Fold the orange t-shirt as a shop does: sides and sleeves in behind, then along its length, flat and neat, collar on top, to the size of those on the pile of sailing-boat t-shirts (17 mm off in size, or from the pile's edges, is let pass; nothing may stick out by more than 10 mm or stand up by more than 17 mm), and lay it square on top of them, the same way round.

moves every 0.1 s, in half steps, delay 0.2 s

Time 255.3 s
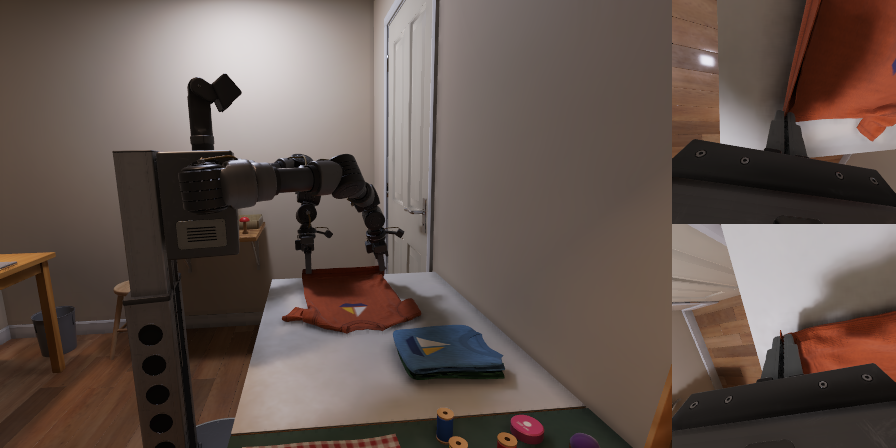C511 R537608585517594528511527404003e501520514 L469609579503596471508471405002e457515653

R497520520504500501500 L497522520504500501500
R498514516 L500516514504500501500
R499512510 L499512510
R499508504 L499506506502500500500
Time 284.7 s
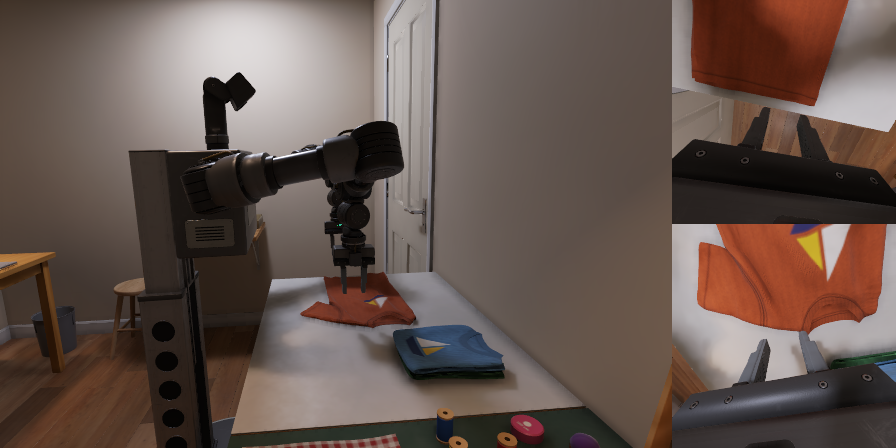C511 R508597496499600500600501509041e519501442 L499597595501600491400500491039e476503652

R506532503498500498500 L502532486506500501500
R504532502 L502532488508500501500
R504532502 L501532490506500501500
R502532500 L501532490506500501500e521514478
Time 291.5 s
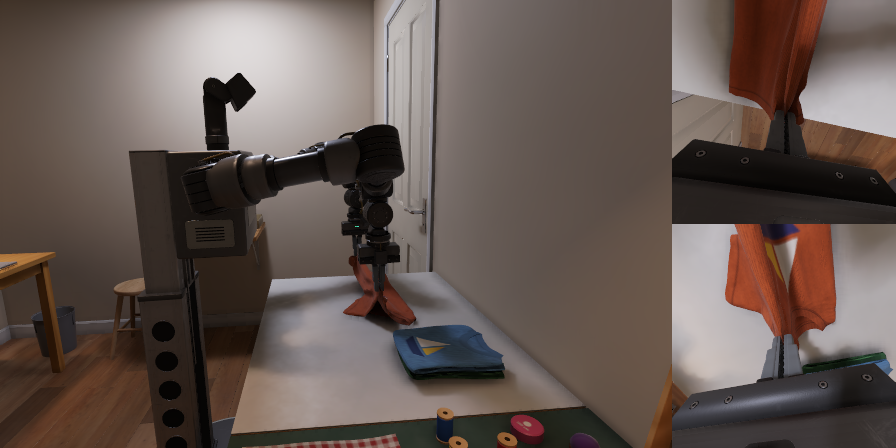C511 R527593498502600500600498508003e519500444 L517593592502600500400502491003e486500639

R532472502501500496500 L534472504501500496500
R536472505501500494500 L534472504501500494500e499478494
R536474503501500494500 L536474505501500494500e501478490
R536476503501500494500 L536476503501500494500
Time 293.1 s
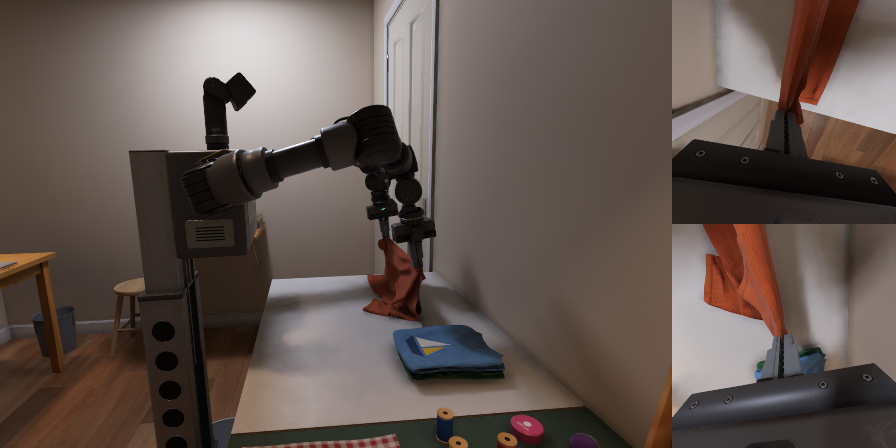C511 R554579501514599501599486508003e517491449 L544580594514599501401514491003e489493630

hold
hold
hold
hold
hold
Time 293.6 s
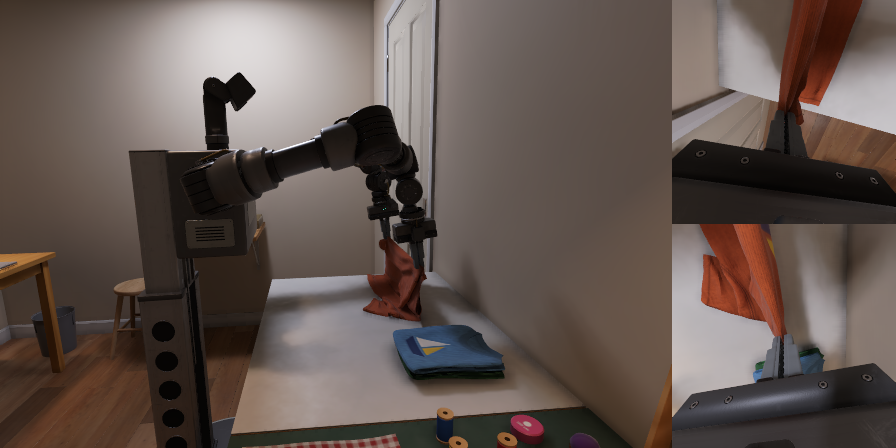C511 R554580501515599501599485508003e517491449 L544580594515599501402515492003e489493631

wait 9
R502496498 L502496500
R504492499500500498500 L504492501500500498500
R506488501501500496500 L506488501
R506486501501500494500 L506486501501500496500
R504486501501500494500 L506486501501500494500
R504488501501500494500 L504488501501500494500
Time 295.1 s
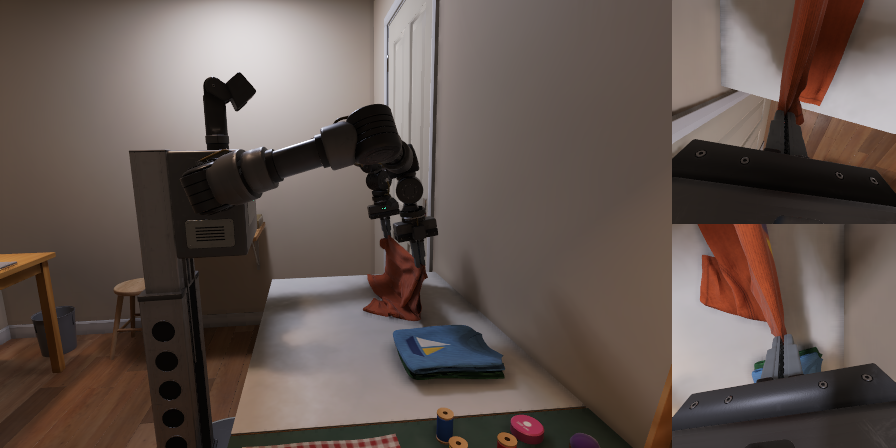C511 R555578501516599501598484508003e517490448 L545578594516599501402516492003e489492631

R502492500501500494500 L500492500501500494500
R498496500501500494500 L498496500501500494500
R490500499501500494500 L492500499499500494500
R486504498 L486504498
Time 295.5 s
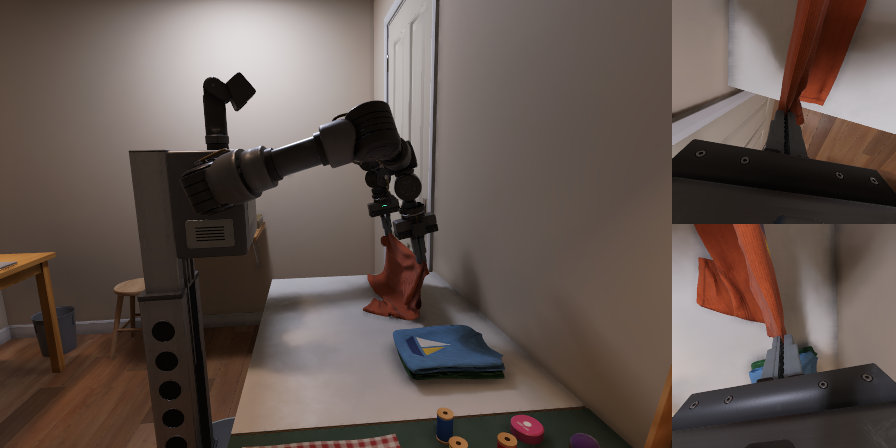C511 R556576501520598502598480508003e517489447 L546576594520598502402520492003e488491632

R480508497501500496500 L480508497501500496500
R478512497501500496500 L478512497501500496500
R476514497501498496500 L476514497501500496500
R476516499 L476516497501500496500
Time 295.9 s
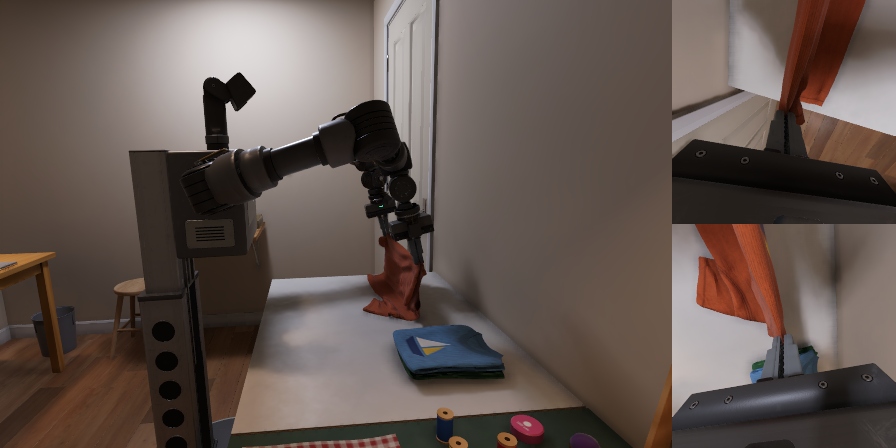C511 R553577500524597502597476508003e516490445 L543577594523597502403523492003e486492635

R476518499500500498500 L476518499
R476520499 L476520499500500498500
R478522497501500496500 L476522499500500498500
R476524497 L476524497501500496500
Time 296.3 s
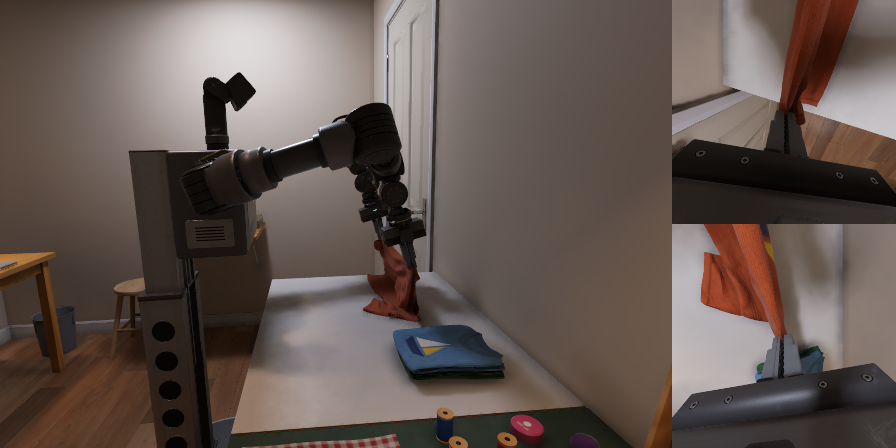C511 R548581500525597502596474508003e517492444 L538581593525597502404525492003e485494638

R476524497501500496500 L476524499
R476524497 L476524499500500498500
R476524497500500498500 L476526499500500498500
R476526499500500498500 L476524497501500496500e500508502
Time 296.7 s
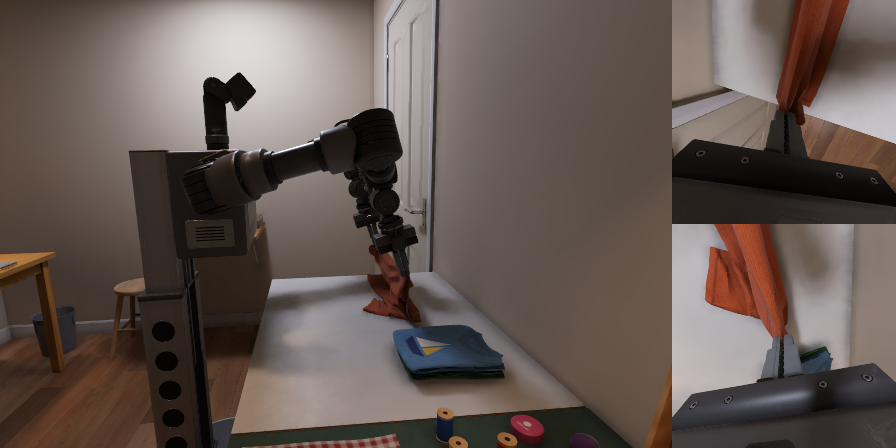C511 R543586500528596503596472508003e517495443 L533585593527596502404527492003e485497640

R476524499499500496500 L476524497
R476524497 L476522497500500498500
R476524497500500498500 L476524499500500498500
R476524497500500498500 L476524497501500496500
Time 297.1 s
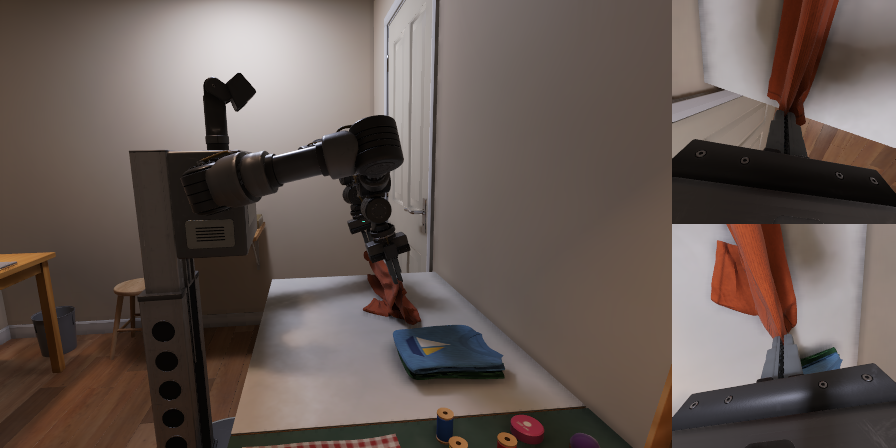C511 R538591499530595502595470508003e518498444 L528591593529596502405529492003e484499641

R476524497501500496500 L478524497
R476524497501500496500 L478522497501500496500
R476524497e503508508 L476522499
R476522499500500498500e503508510 L474524499501500496500
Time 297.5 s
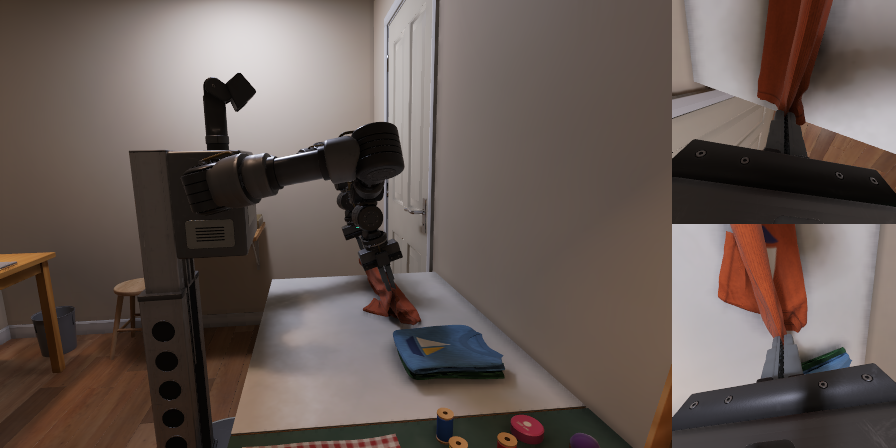C511 R533596499532595503594468508003e519501445 L523596592531595503405531492003e485502642

R478520499501500496500 L476522499
R476520497 L476520497500500498500
R474518497 L476518497
R472518496 L474518497500500498500
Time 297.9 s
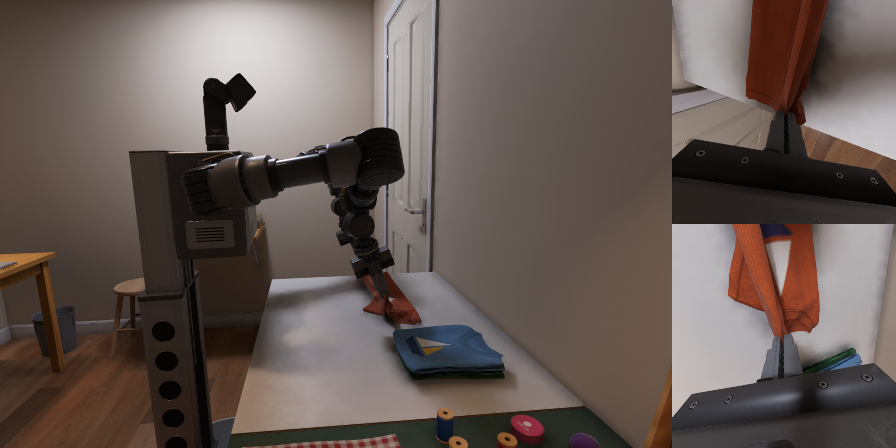C511 R528600498534594503594466508003e520504447 L518600592533594503406533492003e485506642

R472516498 L472514498
R474514499 L470514498
R472514496 L472514498
R472514496 L472516496
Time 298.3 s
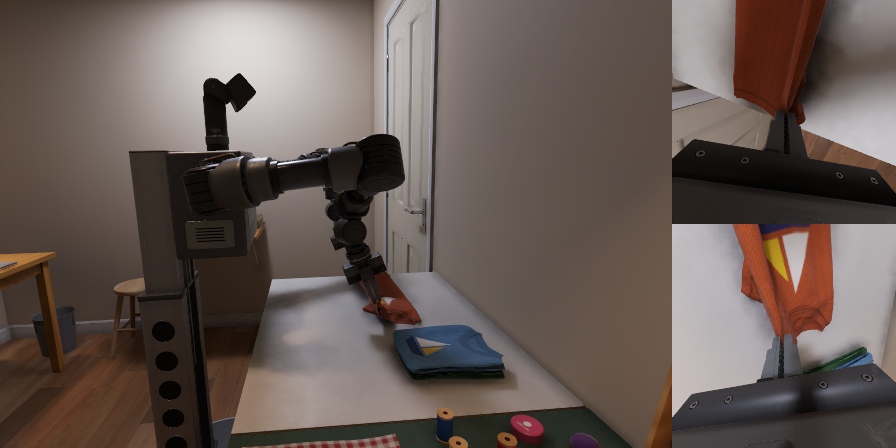C511 R523604498534594503594466508003e520507449 L513604591534594503406534492003e485509642

R474516497 L474516497
R474516499 L474516497
R476518499 L476516499500500502500
R476518497 L476518499
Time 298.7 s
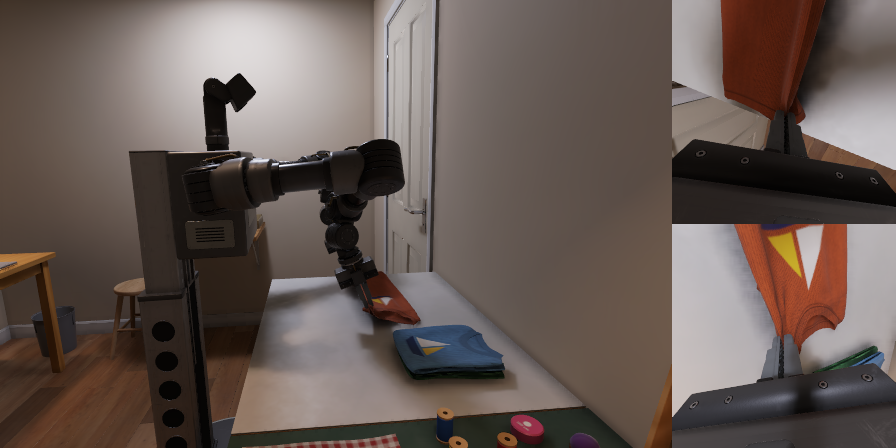C511 R517607497534594503594466508003e521510452 L507607591534594503406534492003e486512642

R478518497500500502500 L478520499500500502500
R478518497 L478520497e507512493
R482518498 L482516498500500502500
R484516498 L486514498
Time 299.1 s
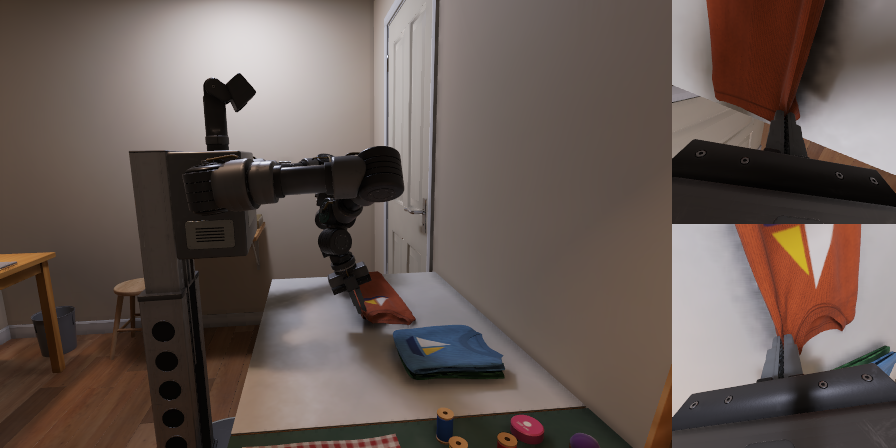C511 R513611497533594503594467508003e521513455 L502611591533594503406533492003e486515641

R488512498 L488512498
R492508499 L492508499
R496504499 L496504499
hold
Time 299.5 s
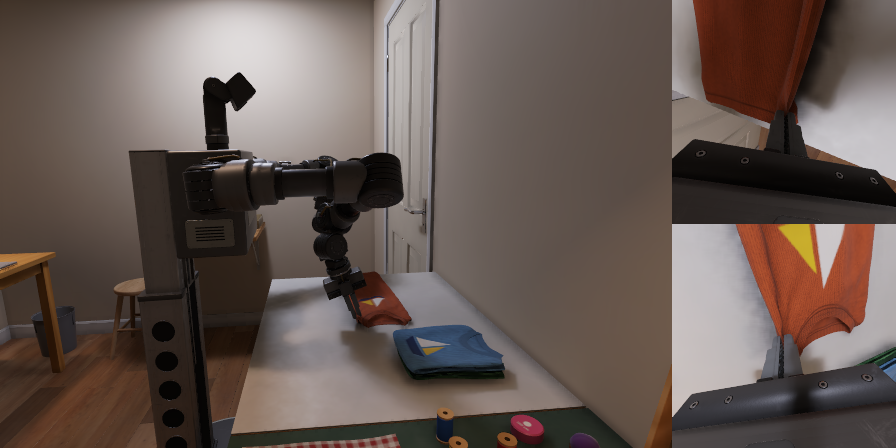C511 R510614497533594503594467508003e521516457 L500614590532595502406532492003e487517641

hold
hold
R500496500 L498496500
R498494500 L498492500
R496490499 L496490499500500498500
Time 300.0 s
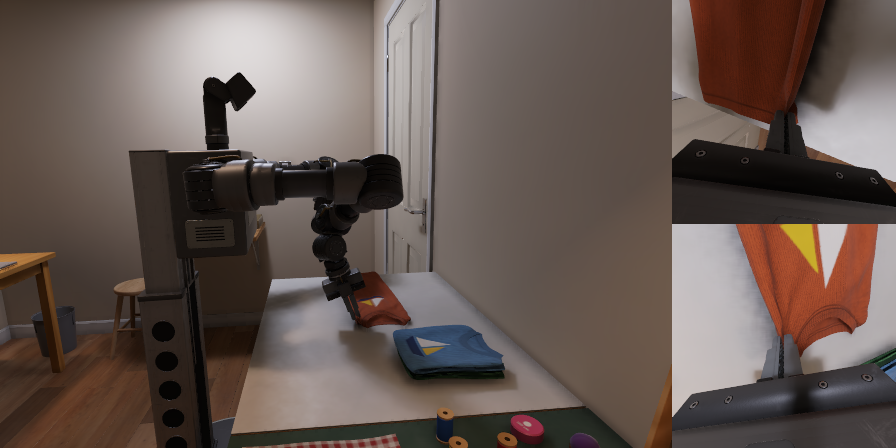C511 R509614497533594503594467508003e521516457 L499614590532595502406532492003e487517641

R494488499 L494488499
R492488501498500498500e497480522 L492488499502500498500
R490490501e498474532 L490490499502500498500
R488490498e498474532 L488492500500500498500
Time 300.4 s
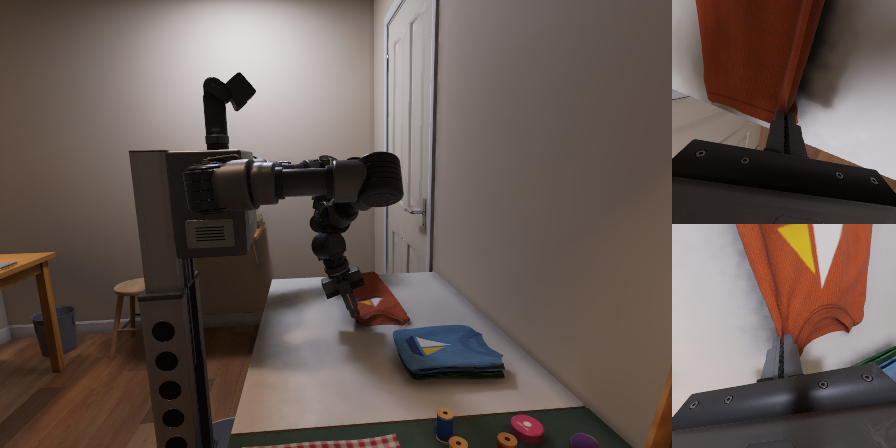C511 R509612497533594503594467508003e521514459 L498612590533594502406533492003e487515640

R486492498e497476526 L484492500
R482498498 L482498500
R482498498 L484498498
R484498498500500502500 L486500498500500502500
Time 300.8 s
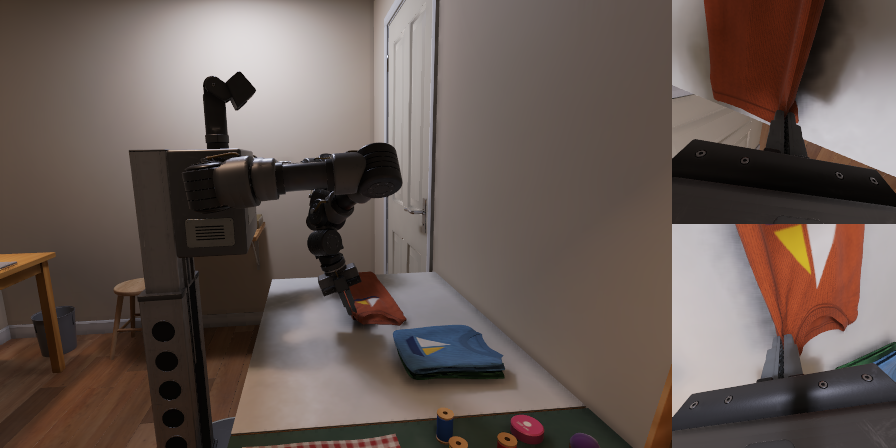C511 R506611497534594502594466508003e521509465 L495611590534594503406534492003e488514638

R486504498499500504500 L484504498499500504500
R486508498499500504500 L484508498499500504500
R486510498499500504500 L486510498501500504500
R486512498 L488512498501500504500
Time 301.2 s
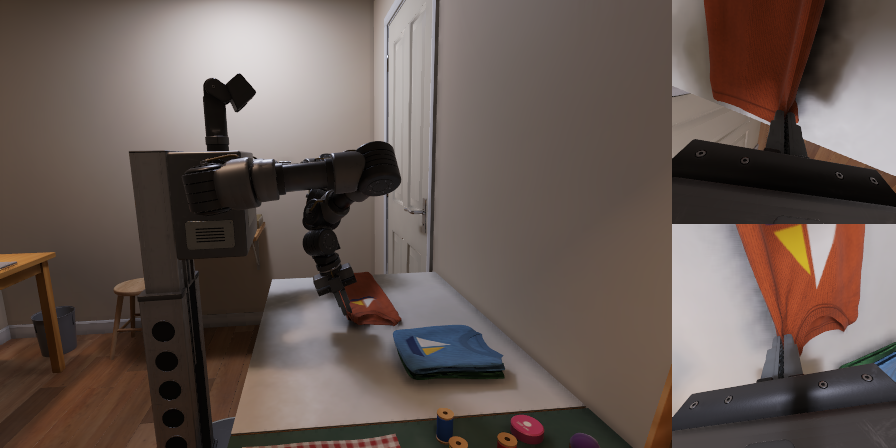C511 R503611496532595502594468508003e521510466 L492611590532595502406532492003e489515638

R488514498499500504500 L490512499499500504500
R492512499 L492512499
R496508499 L494508499
L496504499
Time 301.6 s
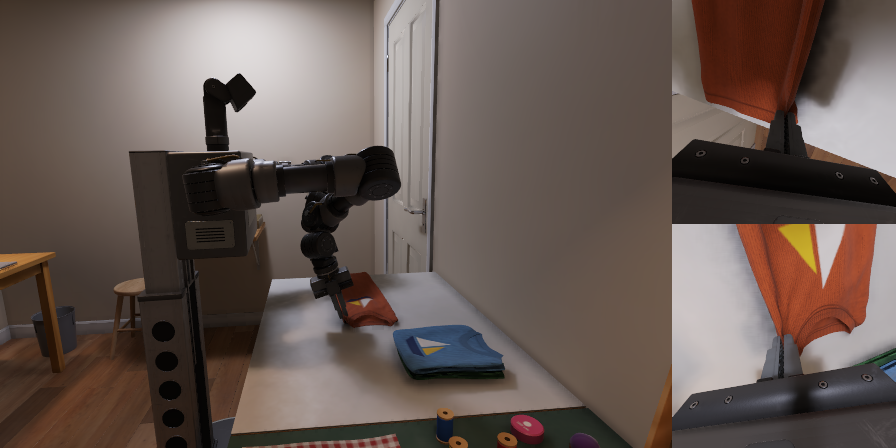C511 R500614496529596502595471508003e521513467 L490613589530595503405530492003e489517637

hold
L500500500
hold
hold
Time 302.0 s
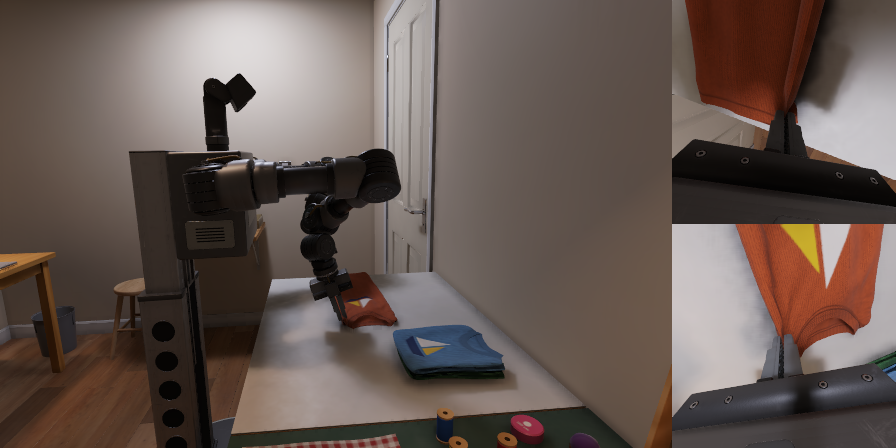C511 R500614496529596502595471508003e521513467 L490614589530595502405530492003e489518637

hold
R494498499502500502513 L494498499500500502513
R490498499502500502529 L490498499499500504529
R486498498501500504500 L486498498499500504500
R482498500499500506527 L484496500499500504530
R482496500499500506500 L484496500499500506500
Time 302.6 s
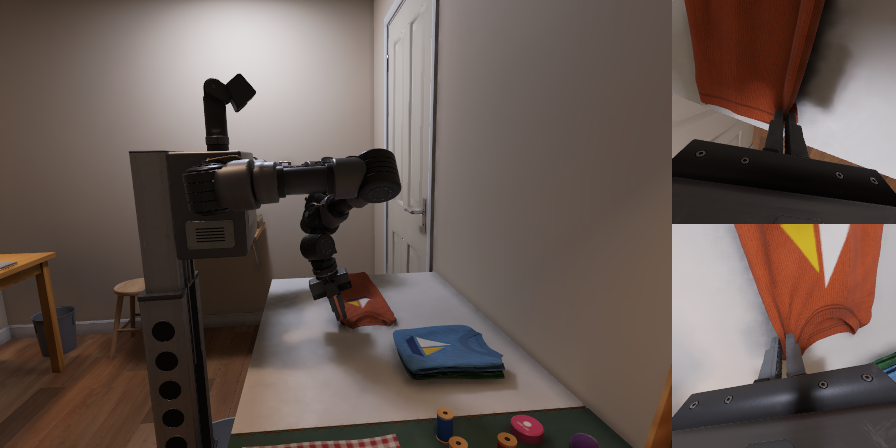C511 R499614496528596503596472508022e521513466 L488614589528596502404528492019e489517637

R484494500499500508500 L486496498499500508503
R488494498499500510500 L486494498499500510500
R490492499499500510500 L488492498500500512500
R492488499501500510500 L490486499500500512500
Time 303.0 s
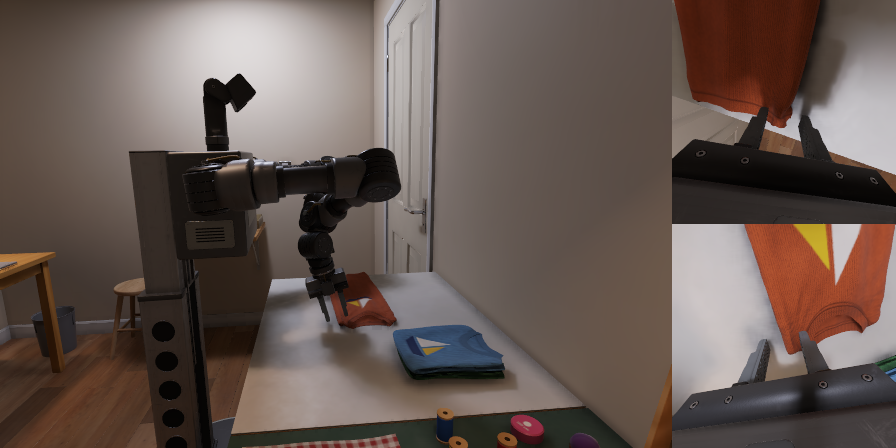C511 R495613496523597502597477508042e521512465 L485613589524597502403524492044e489516638

R494480499500500512503 L494480499498500512500
R496472498498500514500 L495472509494500513500
R499464496498500516500 L497466522490500515500e450464564
R506458497498500516500 L504458531486500512500
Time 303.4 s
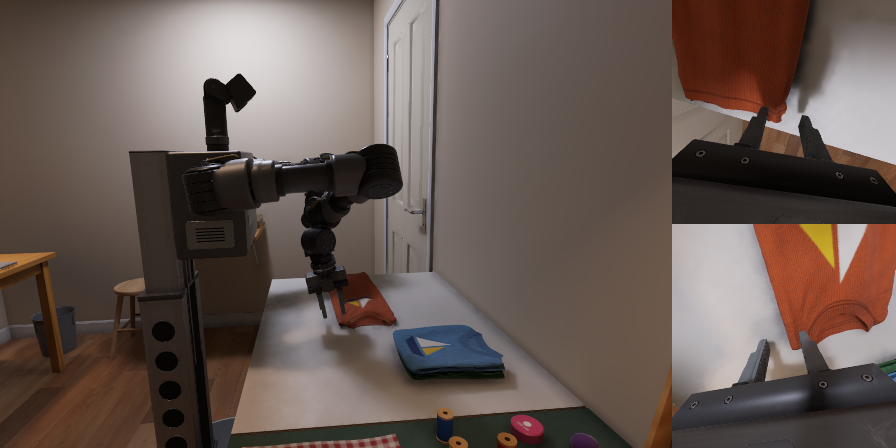C511 R494610496515599502598485508044e521508459 L483610589515599501401515492044e486511641

R514454498500500514500e490450452 L512454534484500512500
R523454497498500514500 L518454535484502512500
R527456497498500512500 L522456533484502512500
R526464499499500508500 L525464525487500506500
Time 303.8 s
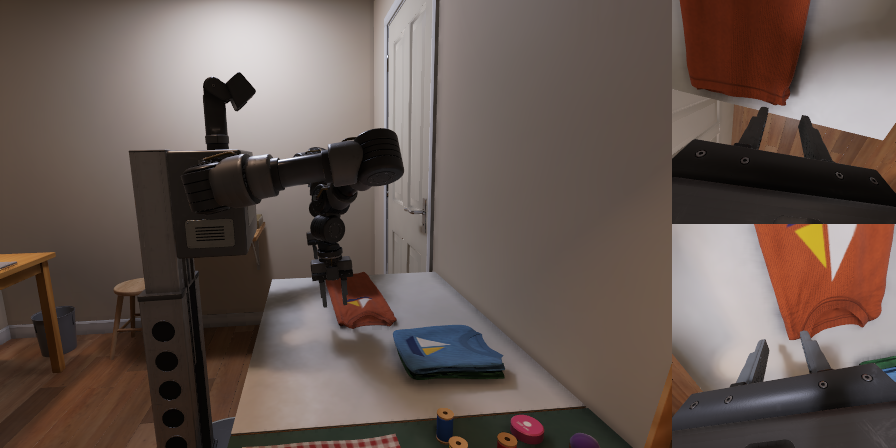C511 R496601495505600501600495508045e519499449 L485601595505599491401505491044e472504657

R524474499 L524474521490500503500
R518482498 L516482514492500501500
R512488500 L511488509494500499500
L505494505
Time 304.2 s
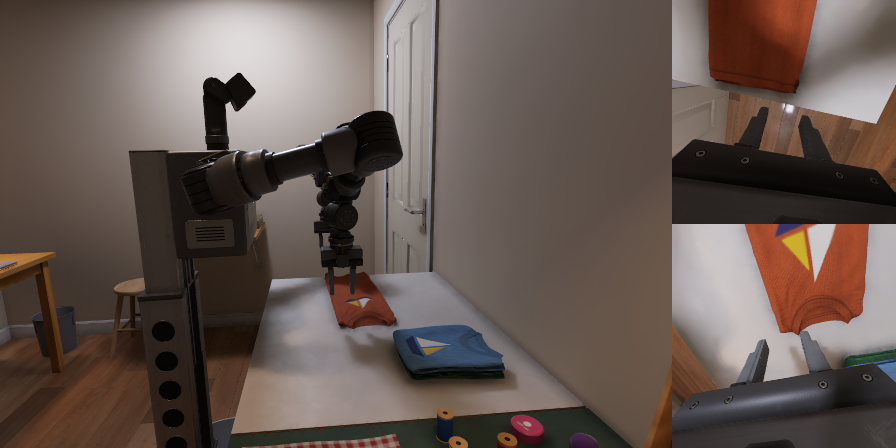C511 R501595494500600500600500508045e517494444 L489594601501598482400499492044e463502663

L502498502498500500500
hold
hold
hold
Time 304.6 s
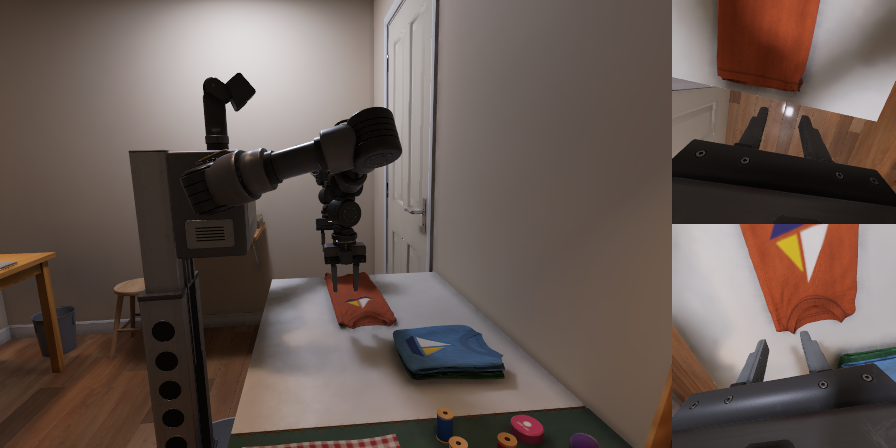C511 R502593495500600500600500508045e517493444 L491593601501598480400500491044e461503664

R498498502500504500500 L504500497502496500500
R498498504500508500500 L513498494502494502500
R497498508500510500500 L519496490502490502500
R495498511500512500500 L526494489502486502500
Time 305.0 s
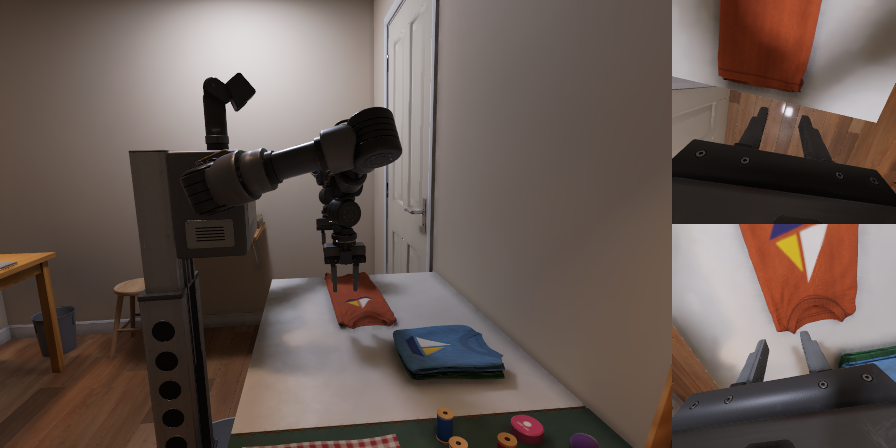C511 R502593495500600500600500506045e517493445 L492593601501598481401499489044e463502663

R492498513502516498500 L530494488501484504500
R490496515502520498500 L534492486501482504500
R490496519500524498500 L541492481503478504500e537486466
R489496521500526498500 L545492477503474504500e539482461
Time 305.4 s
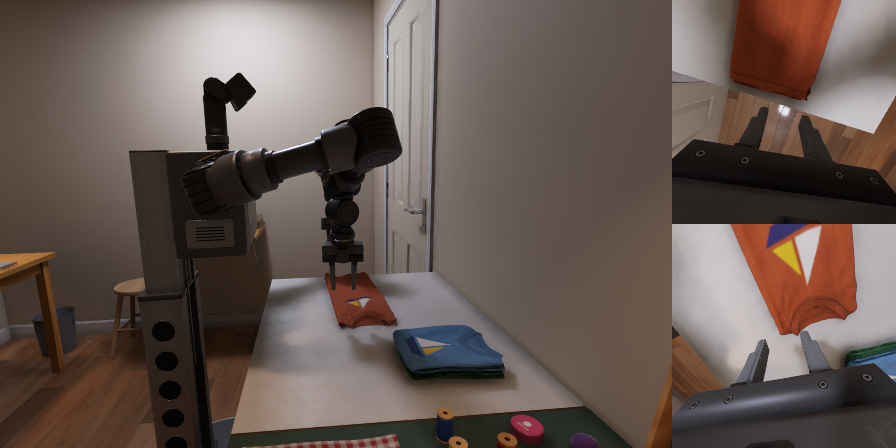C511 R500593498501600501600499495045e517493447 L498592598501598482402497478044e467501659

R489498523500528498500 L548492474503472506500e541488459
R489498525502530498500 L550492472505470507500
R488496529502532498500 L548494470505470507500
R488498529500532500500 L546496470505468505500
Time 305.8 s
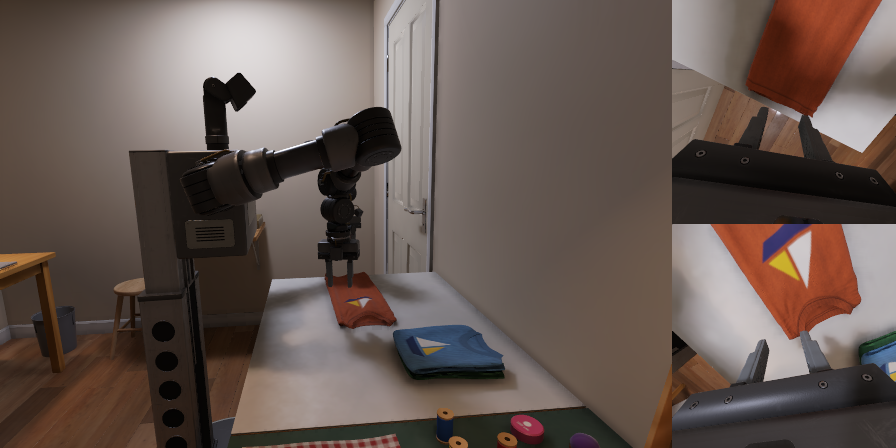C511 R498592502502600501597498475045e518492454 L507590593499599485409493460044e476498651

R488498529500530500500 L540496469503468506500
R488500529500530498500 L538496467503468506500
R490498529502532498500 L537498464503470506500
R490498529502532498500e493492539 L533498464505470505500
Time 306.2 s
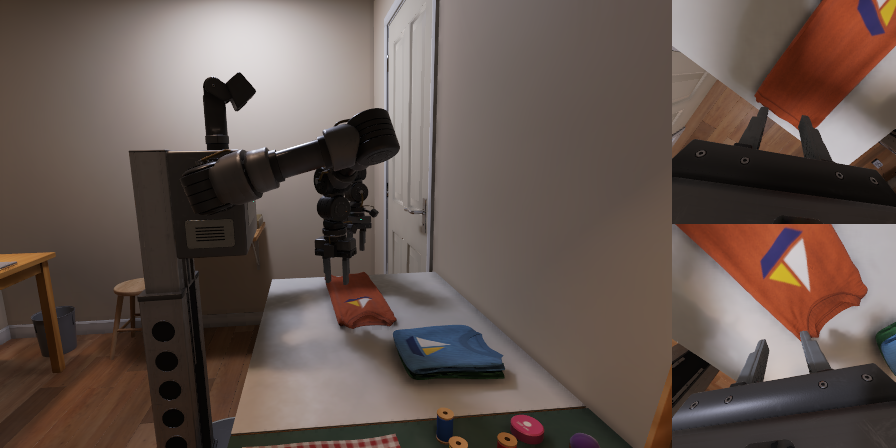C511 R496592508503600501589497454045e518492461 L516590587498599487421490440044e484498641

R490500531502532498500 L527500463505470505500
R492500533500530498500 L523500463505468505500
R492500535500530498500 L521502458503468504500
R491502537502528498500 L522502452505468505500
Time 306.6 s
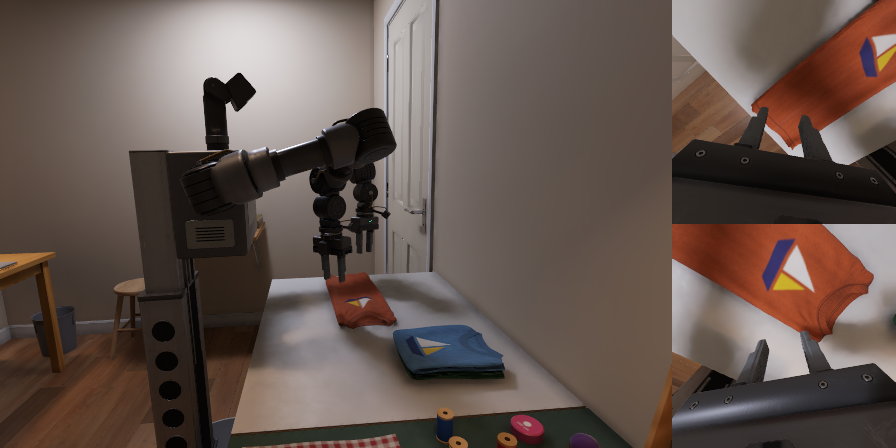C511 R494592515505600501576497435045e517491469 L522590579496599490437490423044e490499632

R491504541502528498500 L521504446505468505500
R493504543502528498500 L521506442506468503500
R492504547502530498500 L520508440506468503500
R490506547504530499500 L519510442506468503500
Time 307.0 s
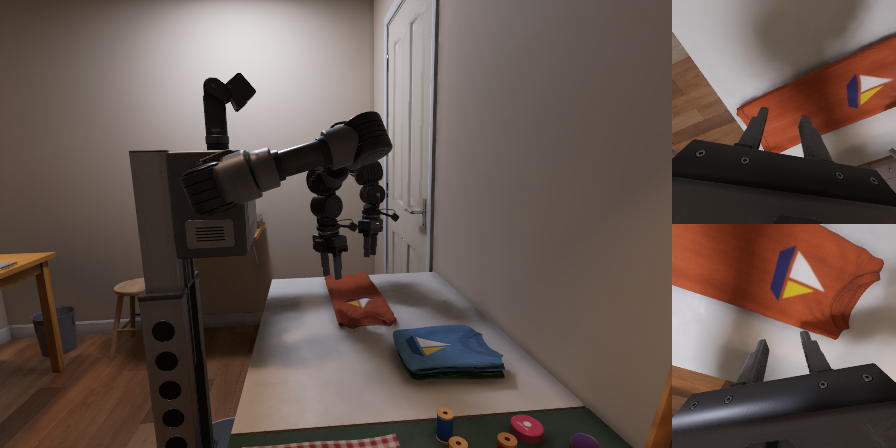C511 R492592523506600501561497420045e516492478 L527590568495600493456491410044e496501620

R490508545504528499500 L517512444505468505500e521506430
R493508543502528498500 L515514443505468505500e517498428
R493510539502528498500 L515512447506468503500e513496431
R493510537502530498500 L512514451506468503500
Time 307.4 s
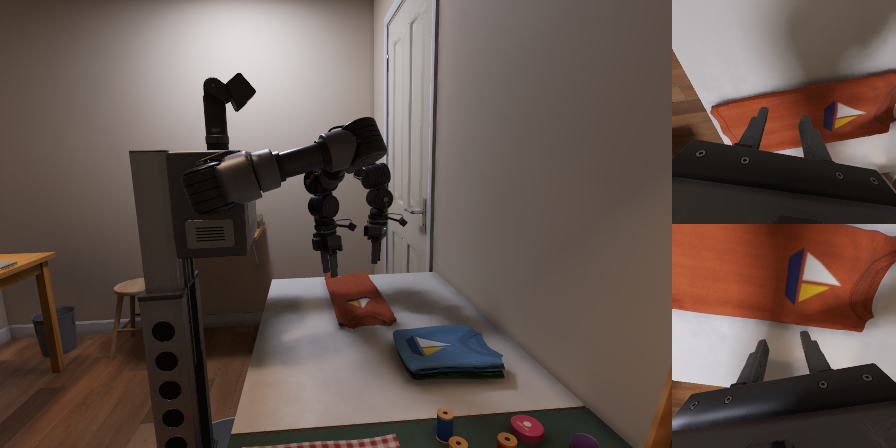C511 R491594533507600501542498409045e514494487 L530593556493600496479494402044e501502605

R496512532502530498500 L509516461506468503500
R497512526502528498500 L508518469506470503500
R498516516502526498500 L507520479506472503500
R501518510502522498500 L502522486506476503500
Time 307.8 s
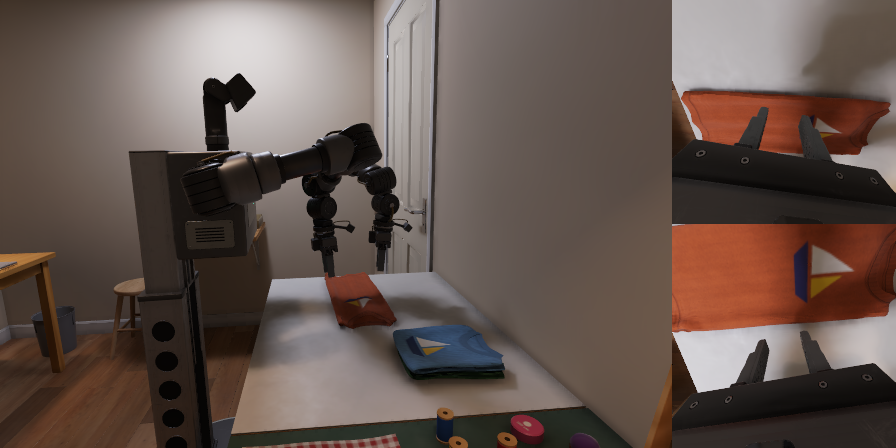C511 R490596539509600501522499403045e512497494 L532596548491600498501498400044e502505594

R505524505502512498500 L495526493502486502500
R510528503 L490530497500494500500
R514534502 L486536500
R516534502500500500500e501520504 L484534500
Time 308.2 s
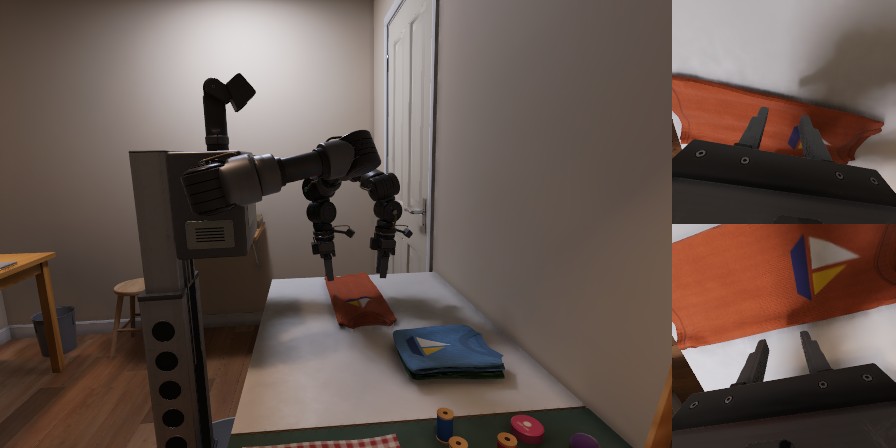C511 R491601541510600501512500401045e512502496 L532602546490599499513501401044e503510591

R514532500e502516502 L484530498
R512526502e502520502 L486526498
R510522501 L490520499
R508516501 L492516499
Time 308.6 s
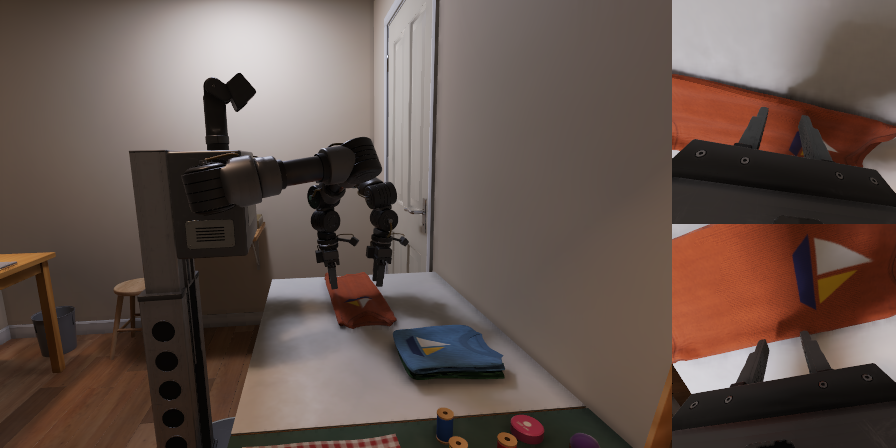C511 R494608541510600501512500401045e513506496 L529608546490600499513501401044e503514592

hold
hold
hold
hold
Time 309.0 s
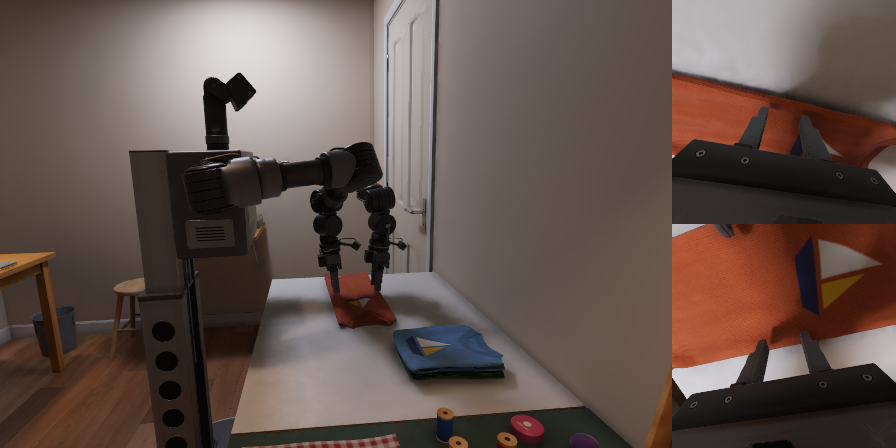C511 R495610541510600501512500401045e513508496 L528610545490600499513500401044e503516592

R500500500 L500500500
R500502500 L500502500
R500506500 L500506500
R500510500 L498510500
R498514500 L498512502
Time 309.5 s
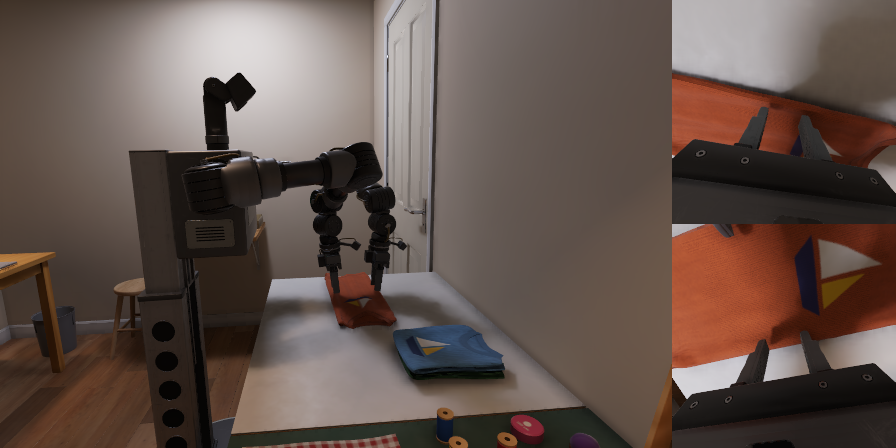C511 R495610541510600501512500401045e513508496 L528611545490600499513500401044e503516592

R498514500 L500514502500502500500
R500514500 L500514500
R502514500 L500512498
R500512500 L500510500
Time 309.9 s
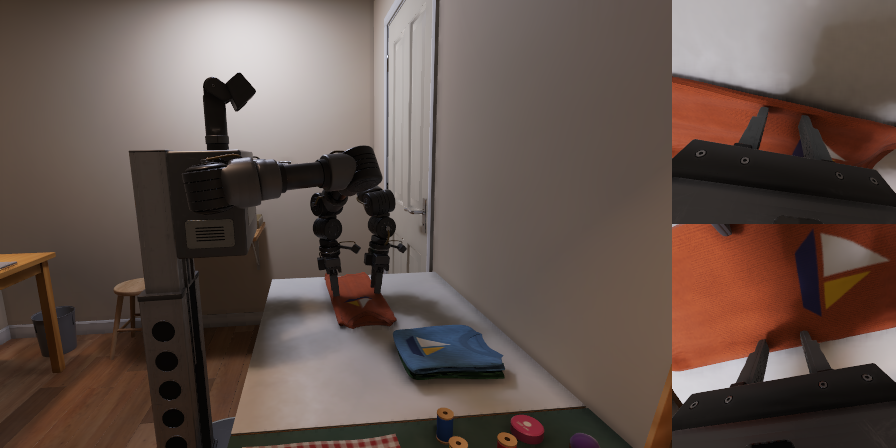C511 R494613541510600501513500401045e513511496 L528613546490600499512501401044e503518592

R498508500 L500508500
hold
hold
hold
